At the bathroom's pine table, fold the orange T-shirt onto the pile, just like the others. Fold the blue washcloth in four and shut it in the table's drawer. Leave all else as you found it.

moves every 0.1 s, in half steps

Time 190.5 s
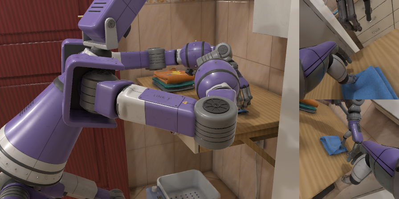C520 R562600505510599513562483576043t515518624i521576625m504576625r487576622e533573407 L581611534503600493465507594037t515479624i521427625m504427625r488427622e504572579

L502468493498500501500t500501500i500499500r500498500
L502468493
L503470495498500499500r500499500e502480499
L501482498
hold
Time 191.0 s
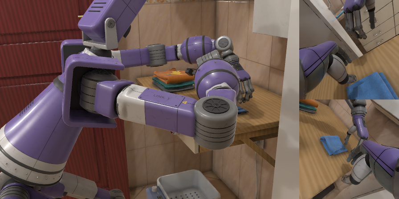C520 R562600505510599513562483576043t515518624i521576625m504576625r487576622e533573407 L581604533503600492465509593038t515480624i521427625m504427625r488426622e504567578

hold
L496500509t500502500i500499500m500499500r500499500
L491500521t500503500i500497500m500497500r500498500
L488502532498500499500
L485504537496500499500t500502500r500498500
L485504542496500499500t500502500i500498500m500498500r500498500
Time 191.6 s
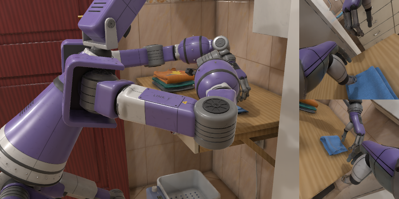C520 R562600505510599513562483576043t515518624i521576625m504576625r487576622e533573406 L579605539504599490465510593043t515482624i521424625m504424625r488424622e501569582

L483502544496500499500t500502500r500498500
L482502547495500497500t500502500
L480504549495500497500r500499500
L479508551496500499500
L481508551496500499500e474502526
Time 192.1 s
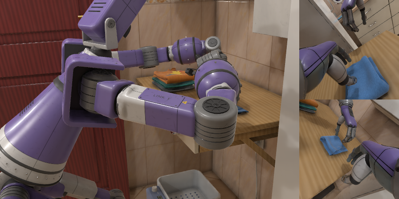C520 R562600505510599513562483576043t515518624i521576625m504576625r487576622e533573406 L574606551505599486466515593047t515484624i521423625m504422625r488422622e495572590

L482510548493500498500
L483514544493500498500
L485520537495500497500
L490522525498500499500
L494526516498500501500
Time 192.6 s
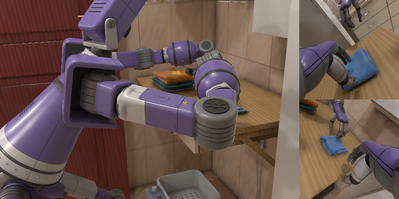C520 R562599505510599513562483576043t515518624i521576625m504576625r487576622e533573407 L571610562507598481466520592047t515484624i521423625m504422625r488422622e490574595

L496526509
L499516502
hold
hold
hold
L502506499
